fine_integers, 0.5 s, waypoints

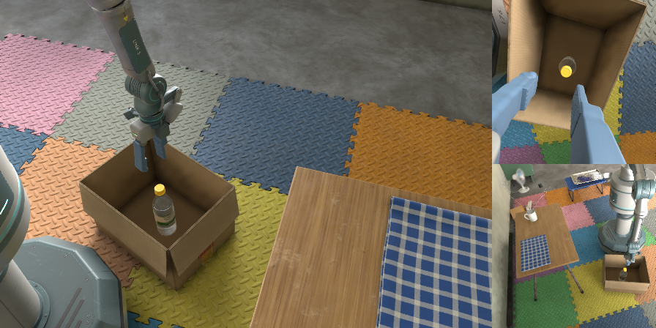R 209 487 363, 0 1 -100, 41 91 1, 55. Camera 673 -296 1321, -17 64 -75, 96 28 2
20946,48697,36280,-6660,-30700,-235,5505

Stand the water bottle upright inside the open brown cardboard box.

20951,48671,38080,-6727,-30655,-39,5506
